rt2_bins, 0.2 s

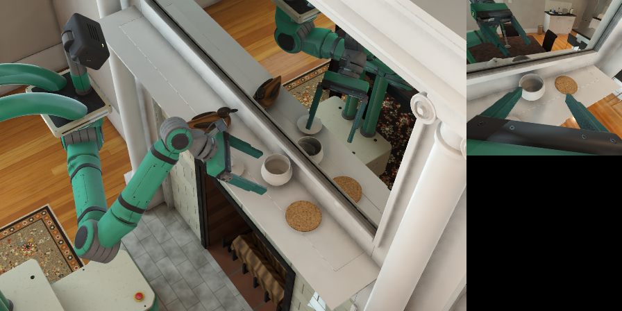R 358 -532 89, 67 -41 -62, -52 -85 0, 114. Camera -267 -1313 1421, 35 51 -78, 82 -57 0

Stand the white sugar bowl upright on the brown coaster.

0 143 130 122 128 128 167 29
